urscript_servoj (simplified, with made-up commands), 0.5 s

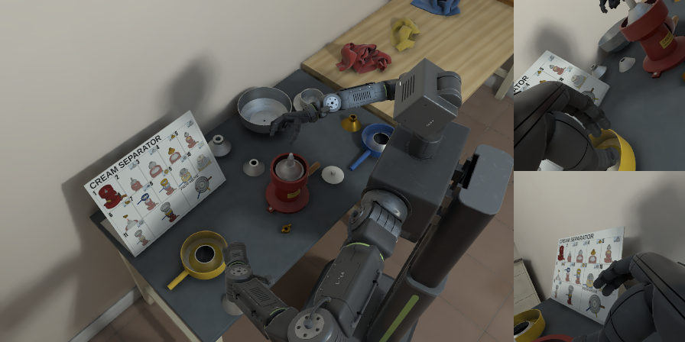R joints 26 61 -47 116 107 -14 11, 470 -105 997, -3 89 -45, 96 15 24, 55, tips 13 5 104, 20 73 105, 5 73 105, -9 34 56, -18 33 50. L joints 23 102 -57 121 153 -21 -87, 372 322 948, 15 -20 -97, -60 76 -25, 20, tips 13 -23 104, 20 -56 105, 5 -55 105, -8 -33 55, -18 -33 50. Torso joints 761. Base. Camera 44 787 2117, 30 -52 -80, -86 -50 0
right: servoj([0.4454, 1.0619, -0.8209, 2.0230, 1.8744, -0.2391, 0.1976])
right: rq_move(80)
right: set_thumb([0.013, 0.005, 0.104])
right: set_index([0.020, 0.073, 0.105])
right: set_middle([0.005, 0.073, 0.105])
right: set_ring([-0.009, 0.034, 0.056])
right: set_little([-0.018, 0.033, 0.050])
left: servoj([0.4044, 1.7784, -1.0005, 2.1163, 2.6737, -0.3735, -1.5116])
left: rq_move(193)
left: set_thumb([0.013, -0.023, 0.104])
left: set_index([0.020, -0.056, 0.105])
left: set_middle([0.005, -0.055, 0.105])
left: set_ring([-0.008, -0.033, 0.055])
left: set_little([-0.018, -0.033, 0.050])
set_torso([0.761])
set_base([0.000, 0.000, 0.0000])

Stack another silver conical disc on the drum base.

right: servoj([0.4519, 1.0644, -0.8259, 2.0241, 1.8724, -0.2377, 0.2037])
right: rq_move(79)
right: set_index([0.020, 0.074, 0.105])
right: set_ring([-0.009, 0.034, 0.055])
left: servoj([0.9041, 1.7049, -1.6850, 1.9029, 2.9000, -0.3691, -1.8725])
left: rq_move(192)
left: set_middle([0.005, -0.056, 0.105])
left: set_little([-0.018, -0.033, 0.049])
set_torso([0.759])
set_base([0.000, 0.000, -0.0002])
